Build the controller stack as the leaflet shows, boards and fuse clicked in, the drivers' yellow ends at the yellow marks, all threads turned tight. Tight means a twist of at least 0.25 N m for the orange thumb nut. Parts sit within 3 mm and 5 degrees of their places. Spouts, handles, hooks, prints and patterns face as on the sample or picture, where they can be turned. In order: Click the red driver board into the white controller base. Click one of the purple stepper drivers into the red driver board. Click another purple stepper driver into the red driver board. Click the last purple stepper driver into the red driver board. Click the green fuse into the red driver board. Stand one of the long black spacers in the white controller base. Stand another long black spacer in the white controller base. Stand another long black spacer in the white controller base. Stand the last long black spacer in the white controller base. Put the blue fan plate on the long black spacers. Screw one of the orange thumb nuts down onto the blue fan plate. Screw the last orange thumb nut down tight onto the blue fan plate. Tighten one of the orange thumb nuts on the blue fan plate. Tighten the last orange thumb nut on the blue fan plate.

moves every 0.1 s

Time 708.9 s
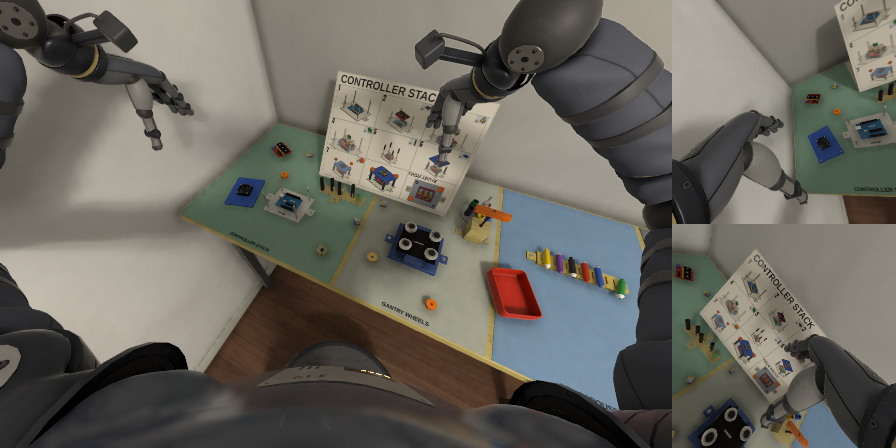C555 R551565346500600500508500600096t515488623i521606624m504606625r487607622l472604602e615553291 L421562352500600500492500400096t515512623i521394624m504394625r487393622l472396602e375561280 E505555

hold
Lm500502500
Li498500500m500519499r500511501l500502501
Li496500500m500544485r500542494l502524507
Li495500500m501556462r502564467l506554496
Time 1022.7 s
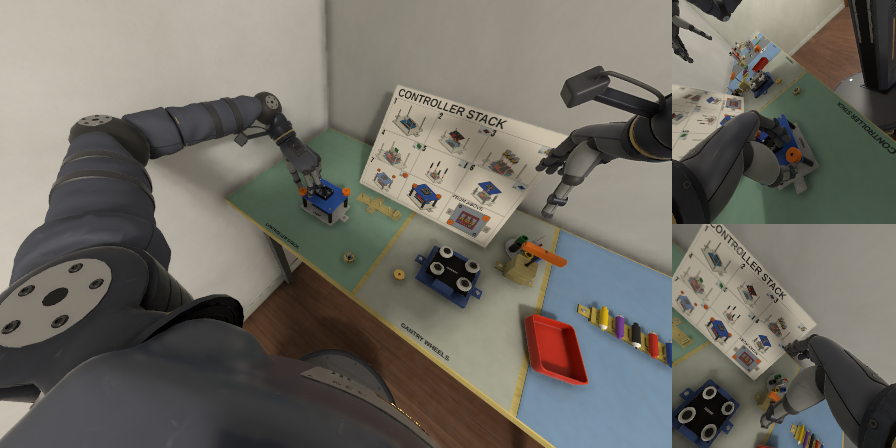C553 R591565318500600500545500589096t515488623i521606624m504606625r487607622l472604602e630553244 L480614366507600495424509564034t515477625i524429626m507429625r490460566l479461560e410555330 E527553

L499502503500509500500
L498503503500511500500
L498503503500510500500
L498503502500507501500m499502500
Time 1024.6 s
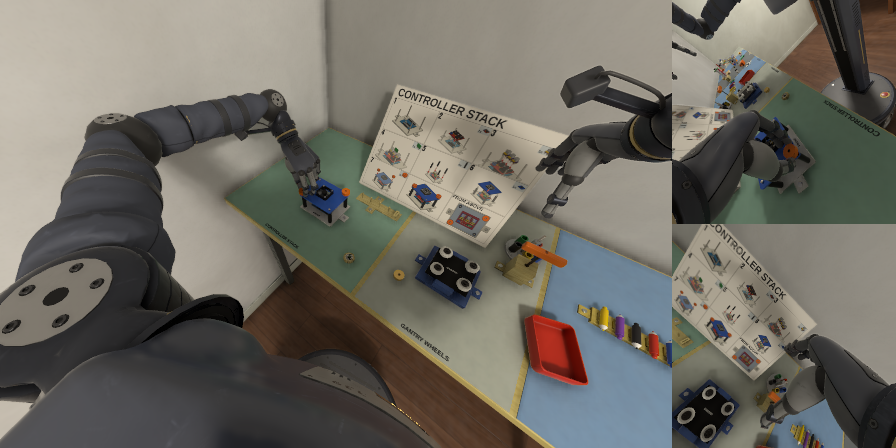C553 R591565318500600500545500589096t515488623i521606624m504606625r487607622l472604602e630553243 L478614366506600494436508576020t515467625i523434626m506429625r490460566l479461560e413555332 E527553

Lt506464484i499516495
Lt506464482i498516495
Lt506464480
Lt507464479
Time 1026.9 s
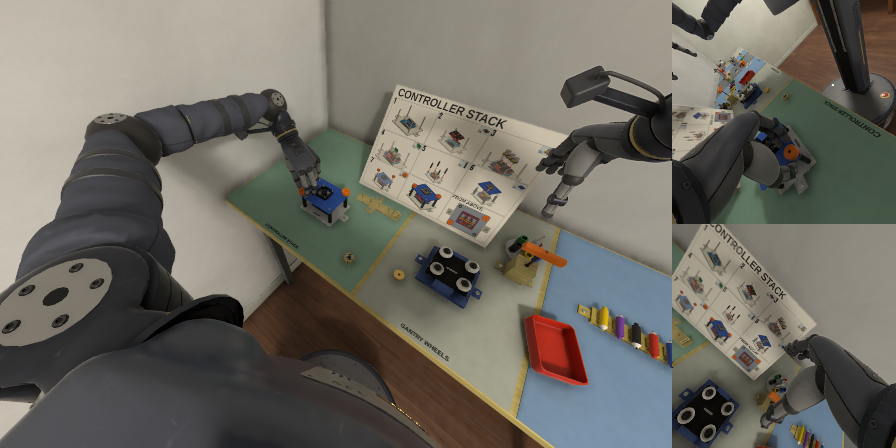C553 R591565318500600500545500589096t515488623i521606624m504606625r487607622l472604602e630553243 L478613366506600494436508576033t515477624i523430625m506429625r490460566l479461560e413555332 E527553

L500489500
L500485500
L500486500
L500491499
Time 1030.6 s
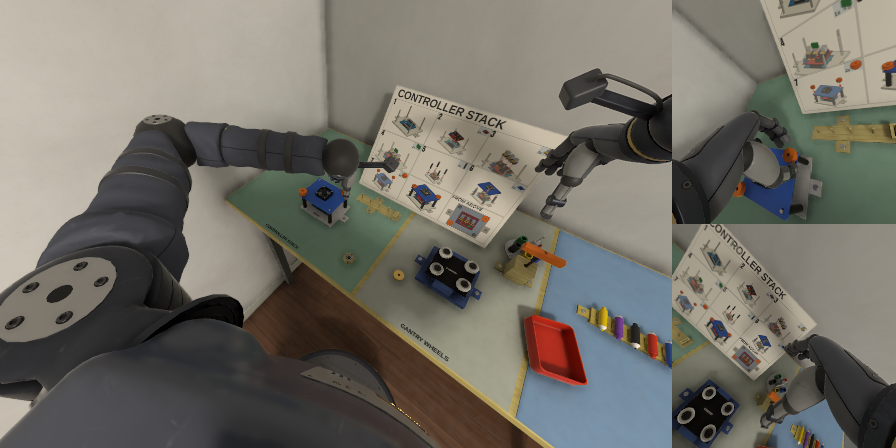C553 R591566318500600500545500589096t515488623i521606624m504606625r487607622l472604602e630553243 L509613365500600505495505400033t515477624i523430625m506429625r490460566l479461560e426559338 E527553

L499505500500499501500
hold
L500500500500500500500
hold
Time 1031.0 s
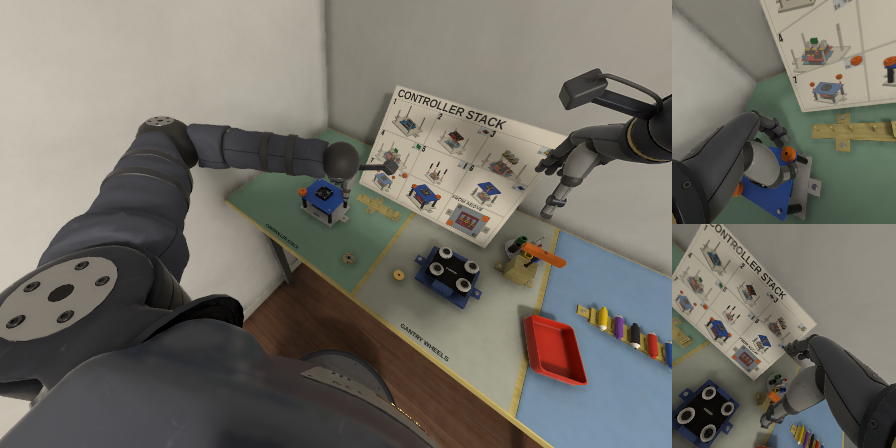C553 R591566318500600500545500589096t515488623i521606624m504606625r487607622l472604602e630553243 L509615365500600505496505400033t515477624i523430625m506429625r490460566l479461560e427559338 E527553

hold
L500500500
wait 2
L500500499t500495500i500504500m500505500
L500500499501500500500
L500500499502500500500m500505500
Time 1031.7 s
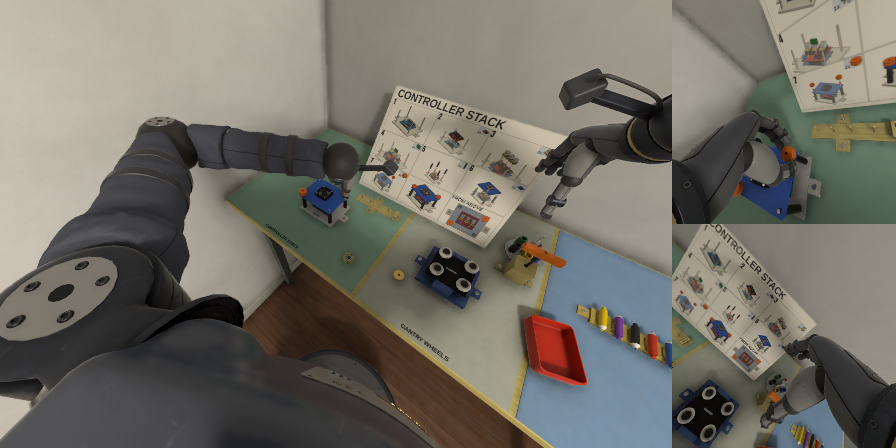C553 R591566318500600500545500589096t515488623i521606624m504606625r487607622l472604602e630553243 L509615365500600506496506400025t515473624i523433625m506433625r490460566l479461560e427559338 E527553

L500500499503500500500t500496500i500504500m500505500
L500500499503501500500t500496500i500504500m500505500
L500500499501502500500t499500500m500505500
L499500500500505500500i500504500e493496498
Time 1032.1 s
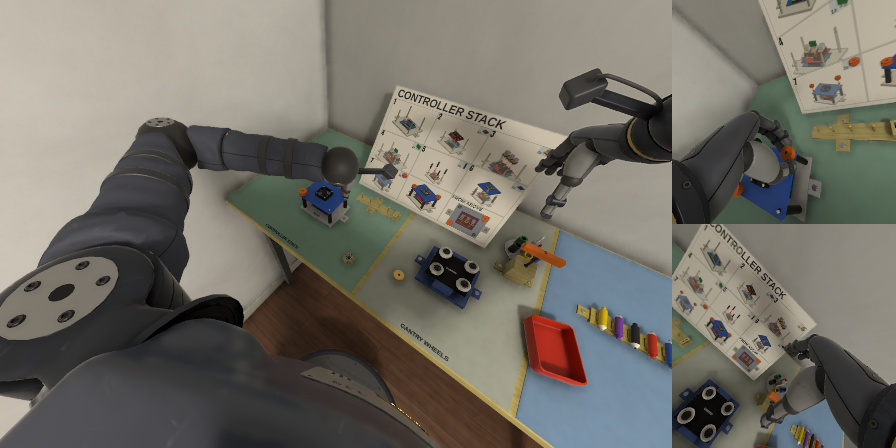C553 R591566318500600500545500589096t515488623i521606624m504606625r487607622l472604602e630553243 L509615365500600509494509401020t515472625i523436625m506437626r490460566l479461560e426560338 E527553

L499500500500509500500i500502500m500501499e490495497
L499500500500516500500t501483495i499506498m500507496r500499499l500500499
L499500500500522500500t503468488i498513495m499514493r500500497l500500497
L499500500500524499500t504467487i498514495m499515493l501500497
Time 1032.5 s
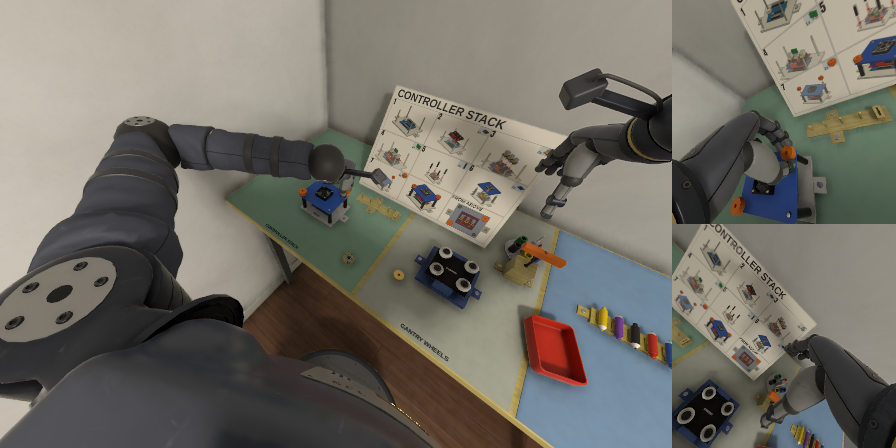C553 R591566318500600500545500589096t515488623i521606624m504606625r487607622l472604602e630553243 L508615365502600508469508405015t516469624i523438625m506440624r490460564l479461558e420558335 E527553

L499499500500523499500t503470488r500500497
L500499501500515499500t501467485i498516494m500515493r500500497l501499497
Lt499472488i498515494m500512494r500500497
Lt498468485i497517493m500513494r500500497
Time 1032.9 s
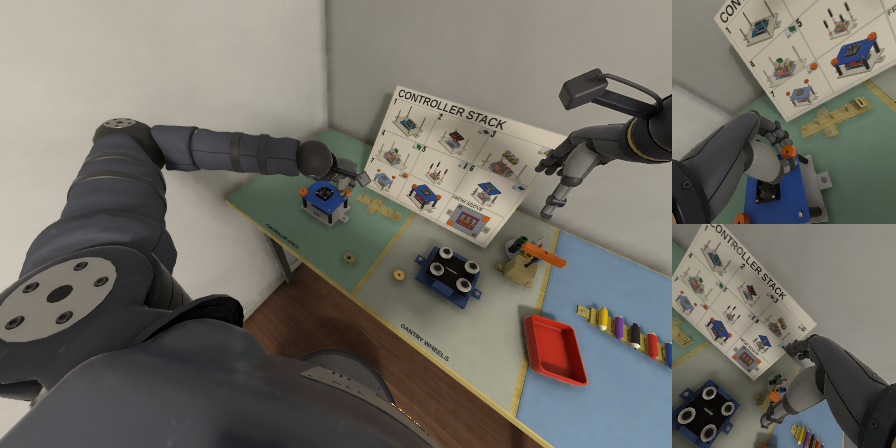C553 R591566318500600500545500589096t515488623i521606624m504606625r487607622l472604602e630553243 L508615365504600507453508412014t519468624i524438625m505442624r490460561l479460555e414557332 E527553

Lt498464483i497519492m500515493r500500497l500500498
Lt498463481i497520492m500516492l500500498
Lr500499497l500500498
L500499500500502500500l500499498
L500499501501511500500t498463481e495493497
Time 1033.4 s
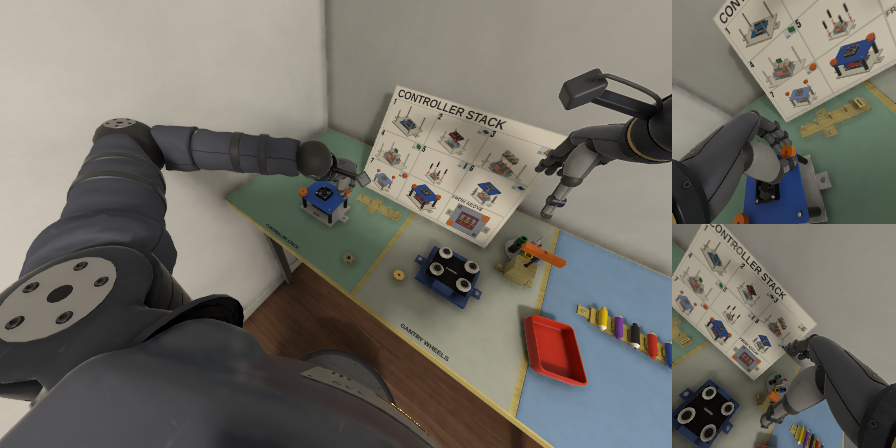C553 R591566318500600500545500589096t515488623i521606624m504606625r487607622l472604602e630553243 L508615365504600507452508413013t519467624i523437625m503442624r491459558l479460552e414557332 E527553

L500499502501518500500
L500499502500514500500t497464481i498521491r499499499l500499499
L500499502500506500500
Lt494464482r499499499
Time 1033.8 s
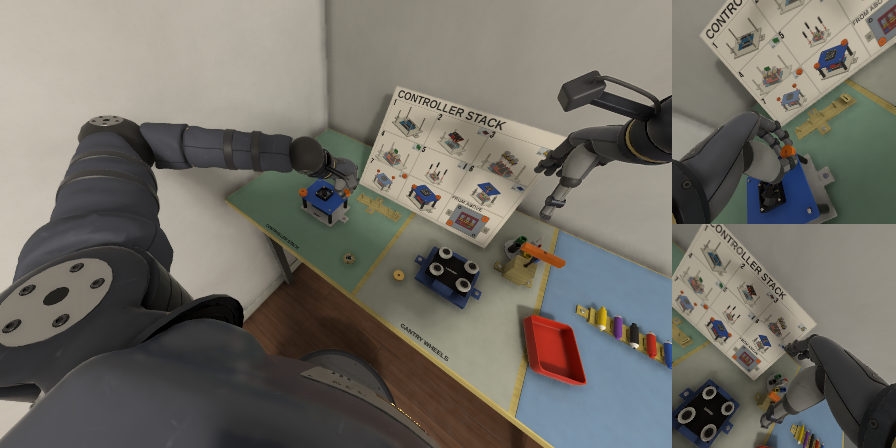C553 R591566318500600500545500589096t515488623i521606624m504606625r487607622l472604602e630553243 L508615365505600506437508423011t520467623i524438625m503443624r490459556l478459551e411555331 E527553

hold
Lt493465482i496519492r500498499
hold
L500499502500501500500
L500499502500509500500t492465482
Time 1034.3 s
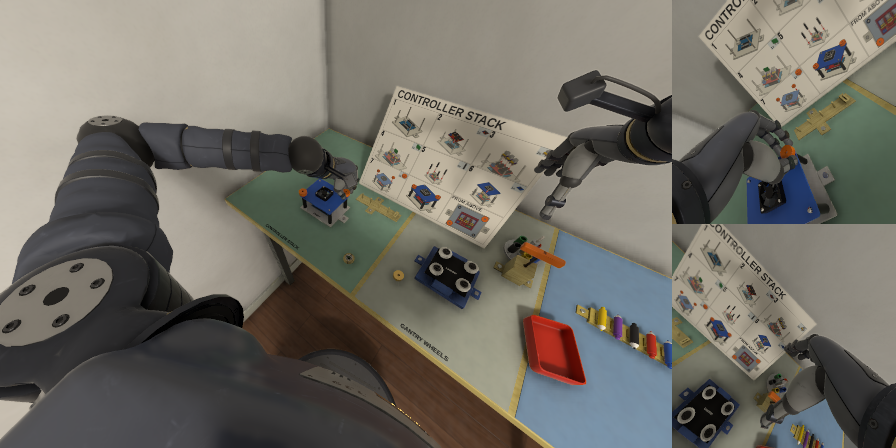C553 R591566318500600500545500589096t515488623i521606624m504606625r487607622l472604602e630553243 L508615365505600506435508424011t520467624i524438625m502443624r490457555l478458551e411555331 E527553

L499499503500517500500
L499499503501514500500t490465482m503515491
hold
Li496522491m501513493
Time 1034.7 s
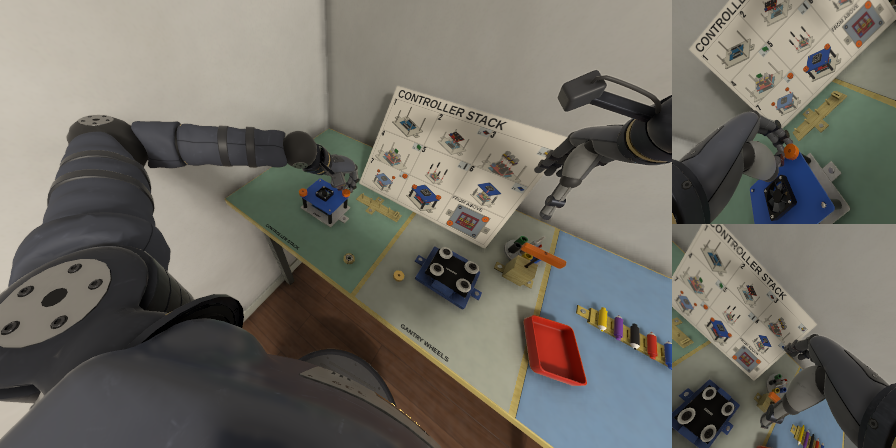C553 R591566318500600500545500589096t515488623i521606624m504606625r487607622l472604602e630553242 L508616366506600506425509435000t504448615i524440624m509446622r490457555l478458551e409554329 E527553

Lt514477489i496522492m497515492
Lt514482492
Lm499517491
L498500499500500500500t514481490i495517493m499521489
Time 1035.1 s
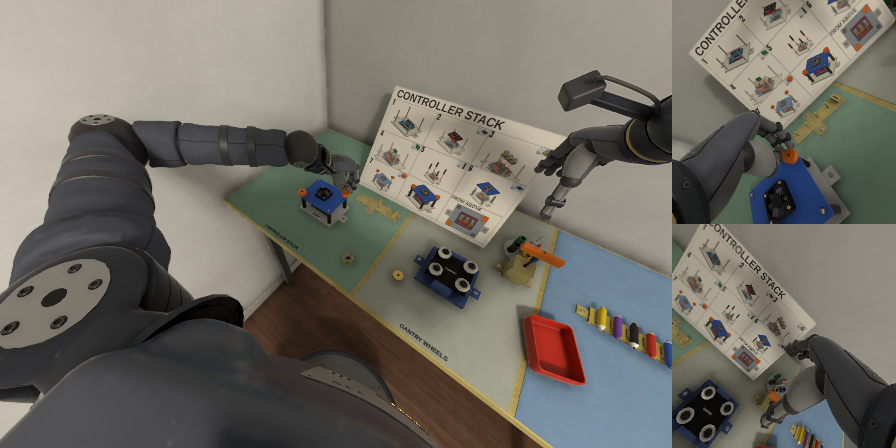C553 R591566318500600500545500589096t515488623i521606624m504606625r487607622l472604602e630553243 L509615366507600507424509435000t505447616i525444624m504443625r490457555l478458551e409554329 E527553

hold
Lt514481489
Lt513480489i497517492m498523488
Li498518492
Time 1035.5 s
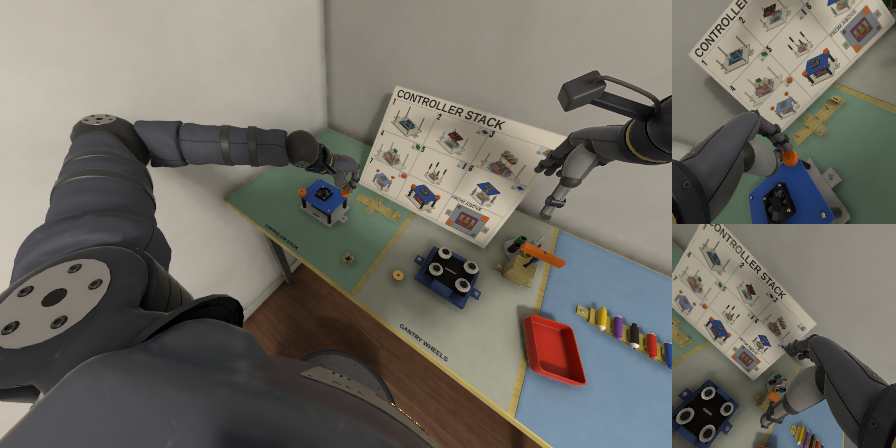C553 R591566318500600500545500589096t515488623i521606624m504606625r487607622l472604602e630553243 L509615366507600507424510436000t506446617i520446624m507442626r490457555l478458551e409554330 E527553

Lt512482490i499517492m497522488
Lt510496499i502509496m499512493r500501502l500500502
Lt506519505i504495500m500495498r500502507l501501503
Lt503531506i504486501m500486499r500504508l500501506
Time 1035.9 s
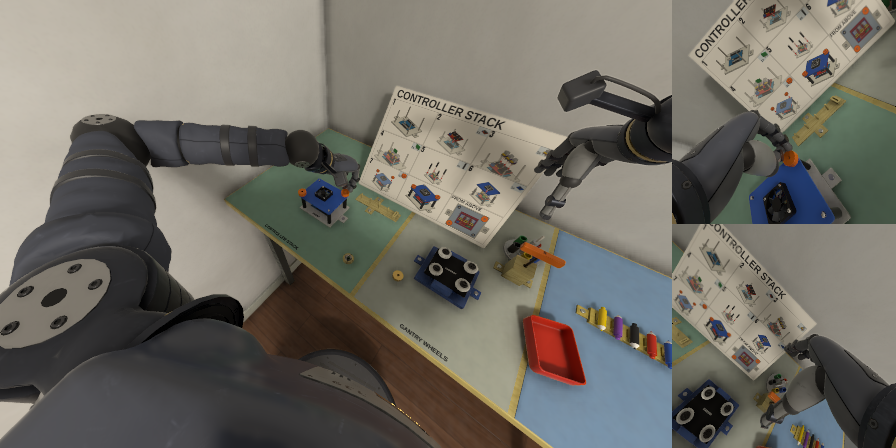C553 R591566318500600500545500589096t515488623i521606624m504606625r487607622l472604602e630553243 L509614366507599507424510436000t508447616i521443624m507440626r490459560l479459553e409554330 E527553

Lt504533506i503483501m500487500r500502508l500502504
Lt505536507i503486501m500491501
L498506497t508534506i502494500r500500502l500500502
R501500500 L499508498t509531505i501499500r500500501l500500502
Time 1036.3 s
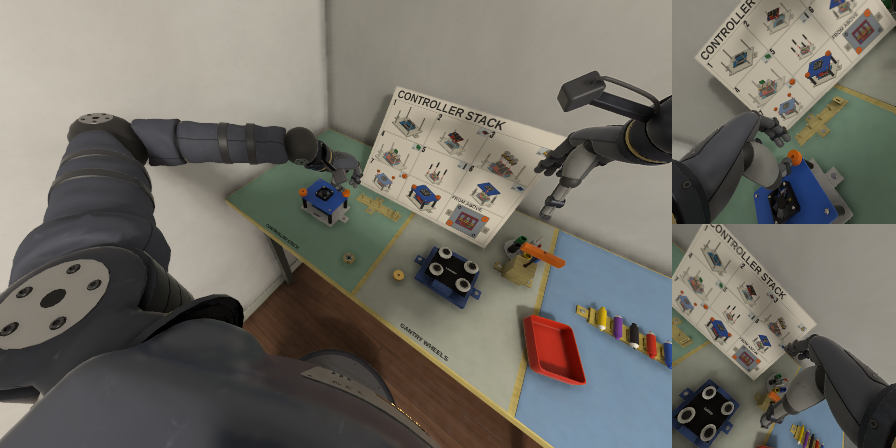C553 R591566318500600500545500589096t515488623i521606624m504606625r487607622l472604602e630553244 L509613367507599508424511436026t513469620i524428625m506429626r490460565l478460557e409554330 E527553

Lt509529505i500501500m500500499
Lt508523504l501500502
Lt498494501
Lt496486500l501500501
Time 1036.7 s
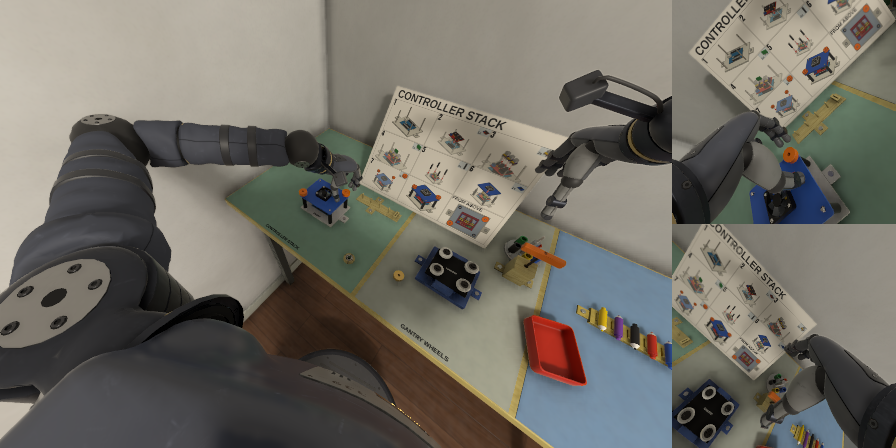C553 R591566318500600500545500589096t515488623i521606624m504606625r487607622l472604602e630553243 L509615366506600507424509435045t519489625i524429625m506429625r490460566l479460559e410554330 E527553

R500500500 Lt495483499l500501501
Lt497487499
Lt498495499
Lt499500500
Lt500502500
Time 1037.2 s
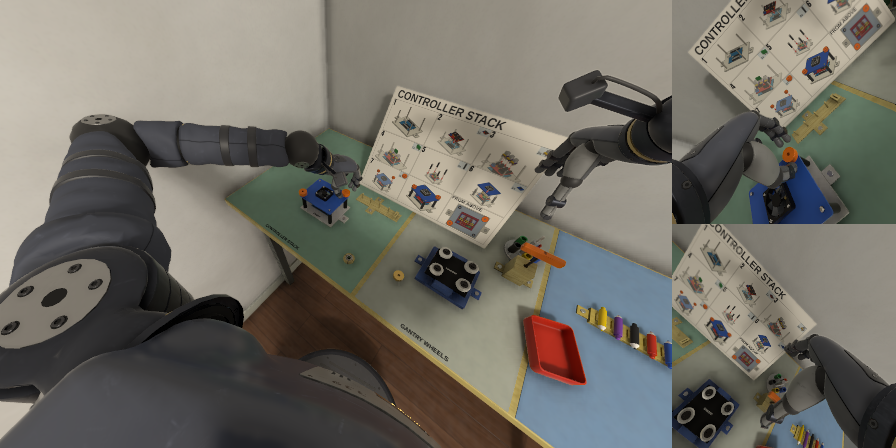C553 R591566318500600500545500589096t515488623i521606624m504606625r487607622l472604602e630553243 L509615366506600507424509435033t514476624i524429625m506429625r490460566l478461560e410554330 E527553

hold
hold
L499500500
R499500500
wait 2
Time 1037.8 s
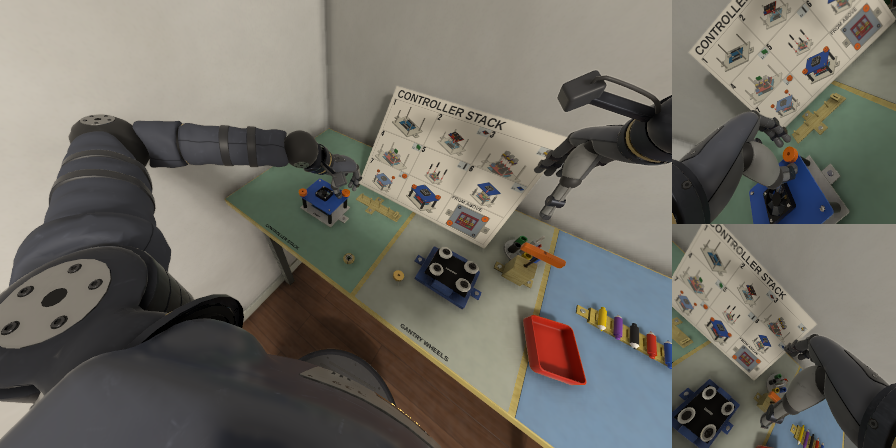C553 R591566318500600500545500589096t515488623i521606624m504606625r487607622l472604602e630553243 L509615366506600507424509435034t515477624i524429625m507429625r490460566l478461560e409554330 E527553

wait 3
L501499500499500500500
hold
R501500500
hold
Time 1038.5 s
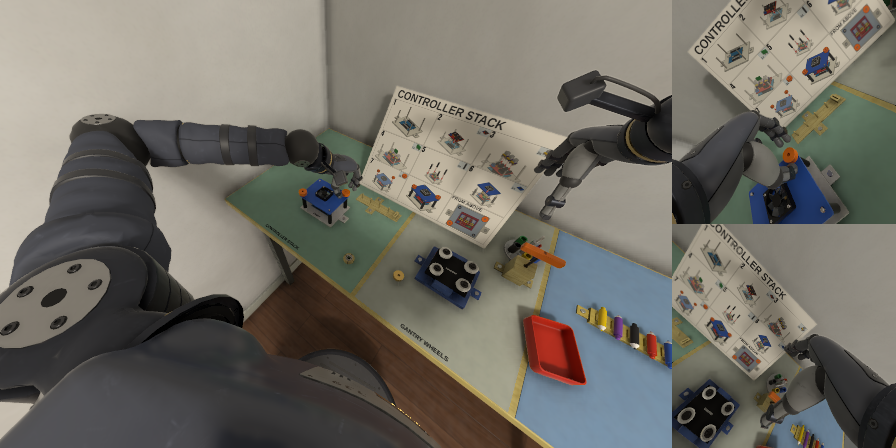C553 R591566318500600500545500589096t515488623i521606624m504606625r487607622l472604602e630553243 L509615366506600506424509435034t515477624i524429625m507429625r490460566l478461560e410554330 E527553

L500500500
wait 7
L499497498t500509500i500491500m500491500
L498493497t500517500i500483500m500483500
L498491498t500517500i500483500m500483500
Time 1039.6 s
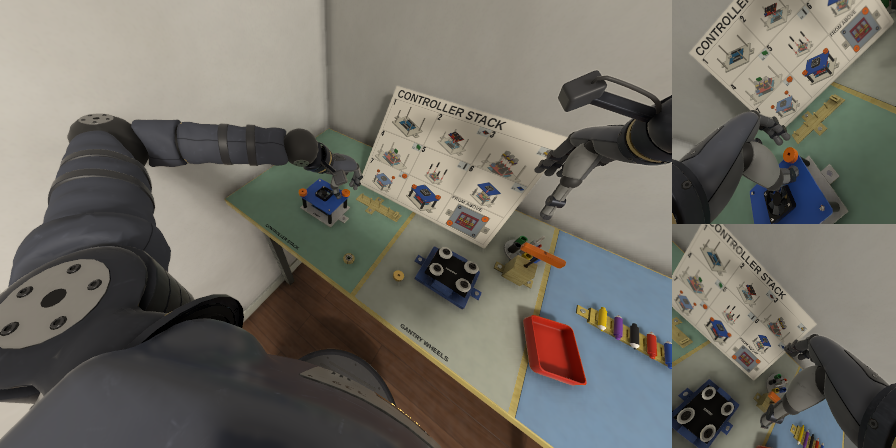C553 R591566318500600500545500589096t515488623i521606624m504606625r487607622l472604602e630553243 L509614365507600506424509435048t515484624i524421625m507421625r490460566l478461560e409554329 E527553

L499491499500499500500
L500494500500496500500
L500496500499492501500
L500498499498484502500
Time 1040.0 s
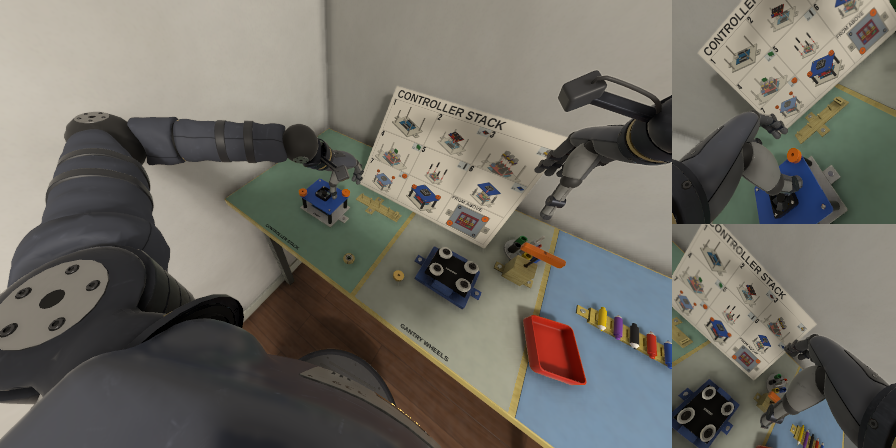C553 R591566318500600500545500589096t515488623i521606624m504606625r487607622l472604602e630553243 L508611365506600506428508431070t515495624i524411625m507411625r490460566l478461560e409553330 E527553

L500497499498475502500
L500497499498468502500
L501496499497466501500e528499514
L501497499497467501500e529496514
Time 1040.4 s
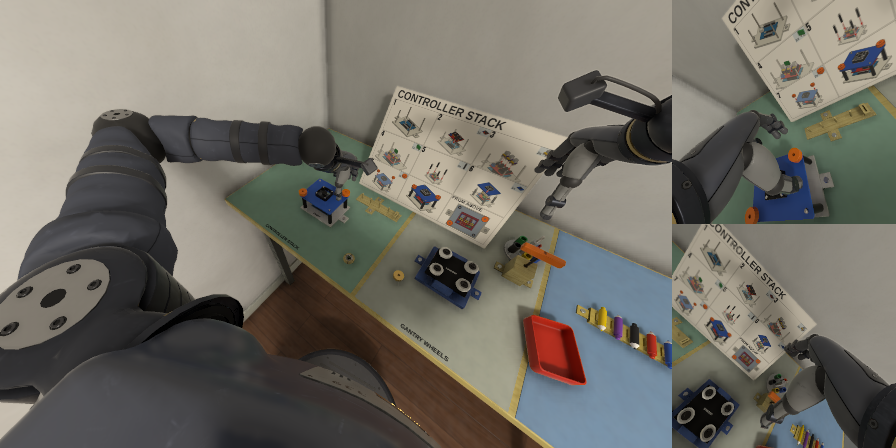C553 R591566318500600500545500589096t515488623i521606624m504606625r487607622l472604602e630553243 L508610365502600503463503407070t515496624i524411625m507411625r490460566l478461560e417554334 E527553

L500497499497471501500
L499497499498479501500
L499498499499488501500
L499499500499495501500
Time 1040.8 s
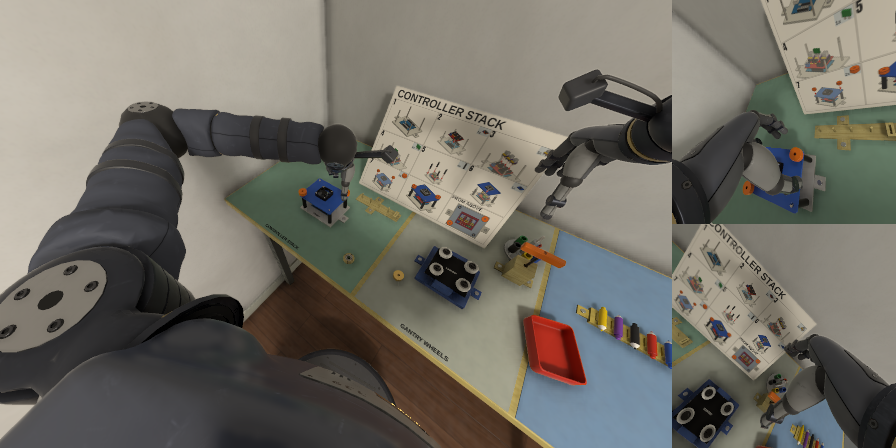C553 R591566318500600500545500589096t515488623i521606624m504606625r487607622l472604602e630553243 L508608364500600501494501400070t515496624i524411625m507411625r490460566l478461560e425553338 E527553

L500500500
L500500500500500500500
hold
hold
Lt501502500i499497500m499506499
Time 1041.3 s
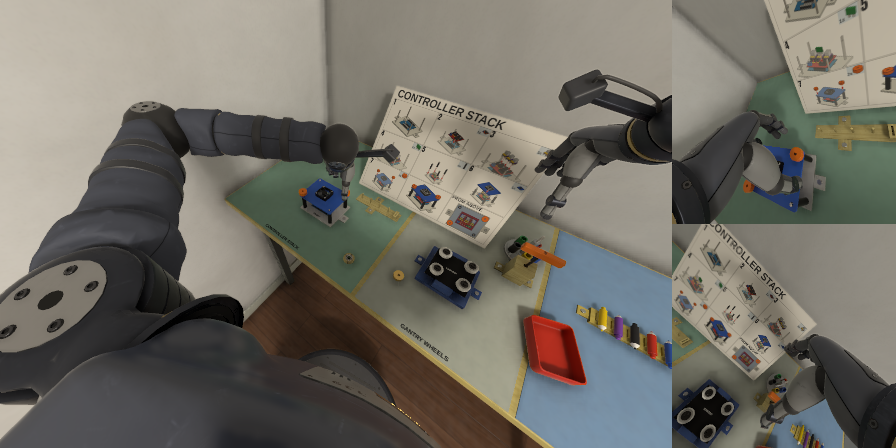C553 R591566318500600500545500589096t515488623i521606624m504606625r487607622l472604602e630553243 L508608364500600500496500400070t515496624i524411625m507411625r490460566l478461560e426553338 E527553

Lt500507501i496492501m498522491
Lt500512500i493487500m499542469
Lt500514498i493487498m500538455
Li495492498m502522460
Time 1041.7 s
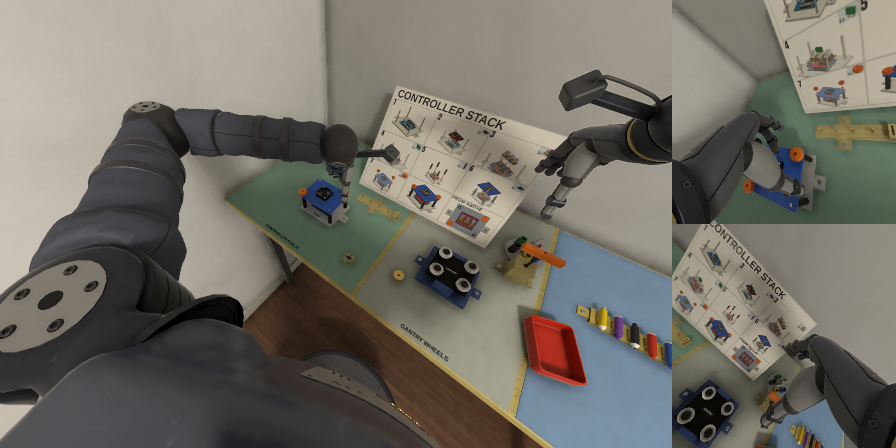C553 R591566318500600500545500589096t515488623i521606624m504606625r487607622l472604602e630553243 L508608364500600500496500400068t515507624i518398625m505450597r490460566l478461560e426553338 E527553

Lm501506478
Lt500502500m501501492
hold
Lm500500499
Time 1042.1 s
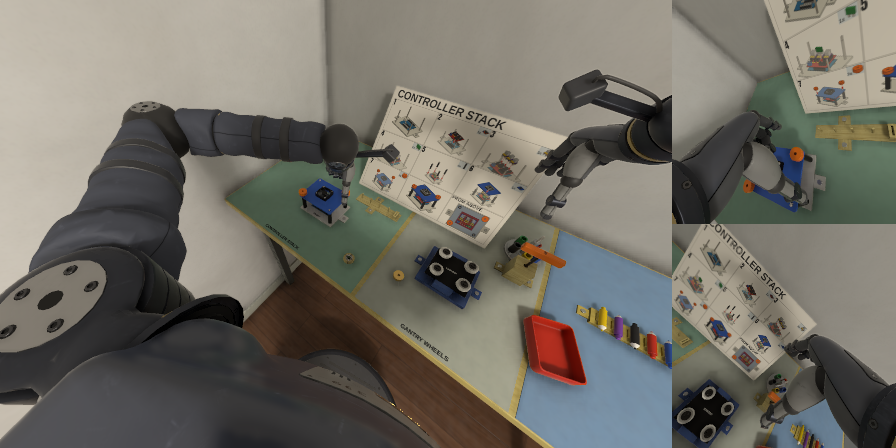C553 R591566318500600500545500589096t515488623i521606624m504606625r487607622l472604602e630553243 L508608364500600500496500400072t515512623i515395624m506456575r490460566l478461560e426553338 E527553

Lt500486501i499507501
Lt500489501i499512501
Lt500488501i500512501
Lt500488500i500507499
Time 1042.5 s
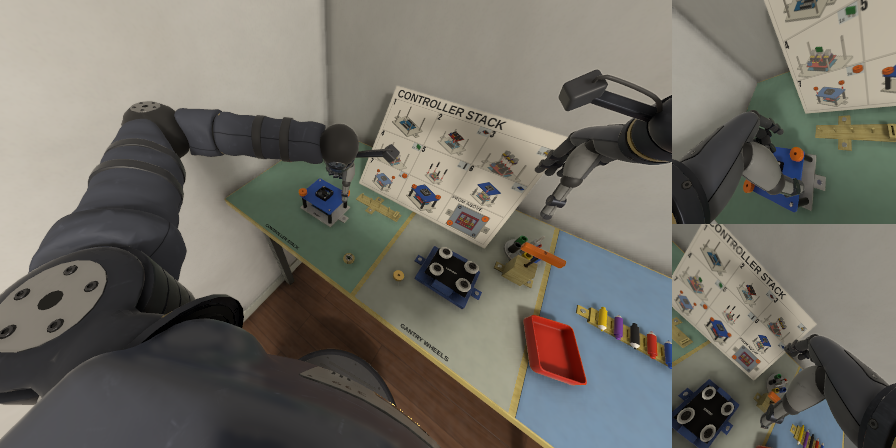C553 R591566318500600500545500589096t515488623i521606624m504606625r487607622l472604602e630553243 L508608364500600500496500400054t515501624i515407626m506456574r490460566l478461560e426553338 E527553

Lt500487500i500508499
Lt500488500i500511500
Lt500489500i500512500
Lt500490500i500512500
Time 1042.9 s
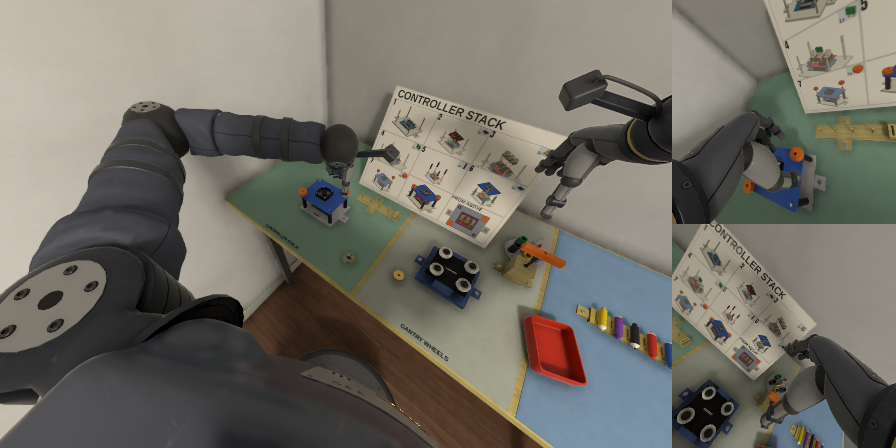C553 R591566318500600500545500589096t515488623i521606624m504606625r487607622l472604602e630553243 L508608364500600500496500400034t515486625i515419626m506456574r490460566l478461560e426553338 E527553

Lt500491500i500512500
Lt500493500i500505500
Lt500498500i500505500
Lt500501500i500501500
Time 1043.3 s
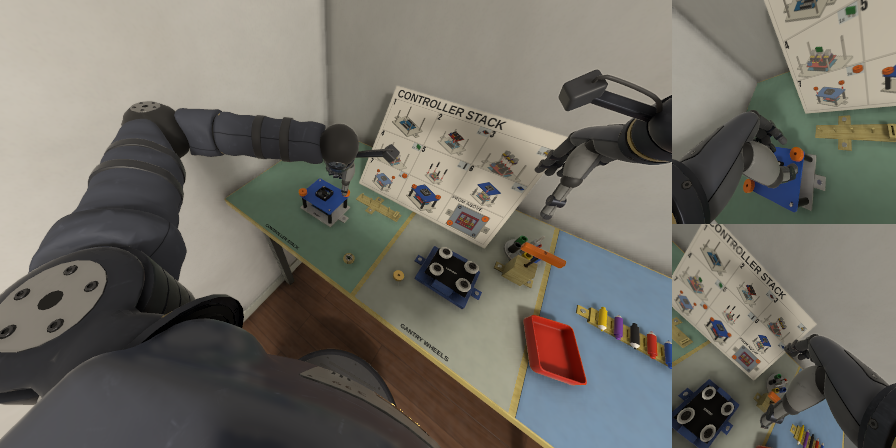C553 R591566318500600500545500589096t515488623i521606624m504606625r487607622l472604602e630553243 L508608364500600500496500400020t515478625i515429626m506456574r490460566l478461560e426553338 E527553

Lt501495499i501509499m500500499r500499499l500500499
Lt500498500i500501500m500501500r500499500
Lt501493499i501507499m500500499r500500499
Lt500501500i500497500m500500501r500500501l501500500
hold
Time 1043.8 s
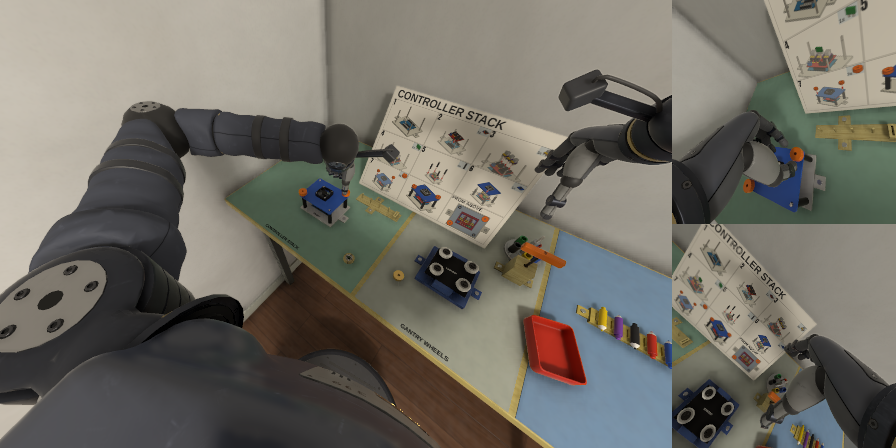C553 R591566318500600500545500589096t515488623i521606624m504606625r487607622l472604602e630553243 L508608364500600500496500400013t515473624i516434625m506457574r490460565l478461559e426553338 E527553

hold
Li499498500
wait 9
L501501500
L501502501
